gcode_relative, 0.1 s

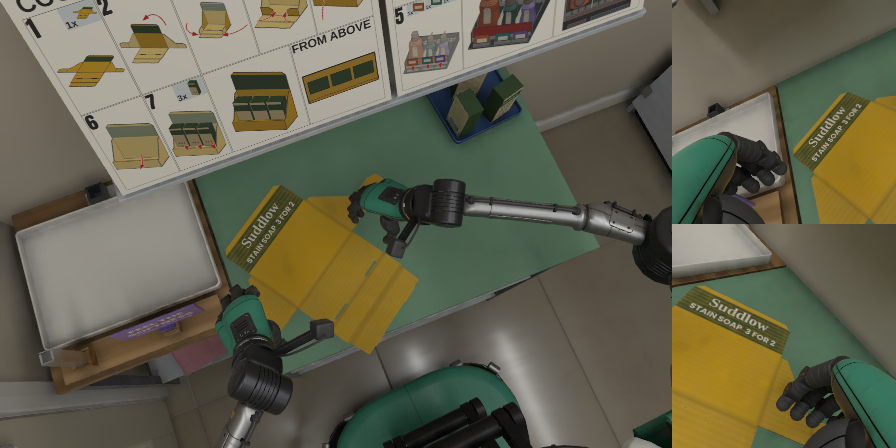R 547 -6 100, -16 15 -98, 90 44 -8, 55, tips 15 12 125, 21 82 126, 4 82 125, -12 83 122, -27 85 109. L 456 231 199, -3 -14 -99, -99 -15 6, 80, tips 15 0 125, 21 -96 126, 4 -94 126, -12 -95 122, -28 -96 106. Base. Camera 327 168 1134, 24 -11 -97, -42 -91 0

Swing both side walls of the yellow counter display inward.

T1 G91 G1 X6.5 Y2.7 Z-6.3 A0.0 B0.0 C0.0 S55.5
T2 G91 G1 X-2.1 Y-7.9 Z-20.7 A-1.2 B0.1 C0.8 S66.5
T2 M100 (thumb) 0.0 -14.8 -0.2
T2 M100 (index) 0.0 6.5 1.8
T2 M100 (middle) 0.0 3.8 -1.0
